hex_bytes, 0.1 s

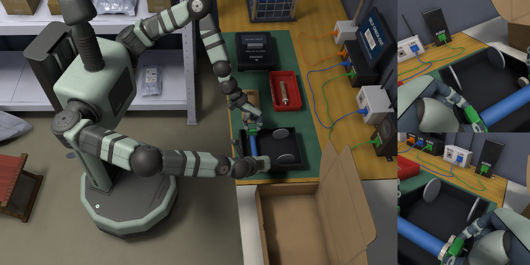R 196 1149 653, -5 85 53, 100 2 6, 15, tips 13 20 105, 13 57 105, 5 38 53, -9 36 47. L 190 1148 786, 1 85 -53, -100 -1 -3, 13, tips 13 -20 104, 13 -54 105, 5 -38 52, -9 -36 47. Base. Camera 1995, -1 83 56, 100 2 0

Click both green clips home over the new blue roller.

8037F7800800800800FFF800800800800800800800800800800800800800800800800800800FFF8038198047FF7EC803800800800800800800800800800
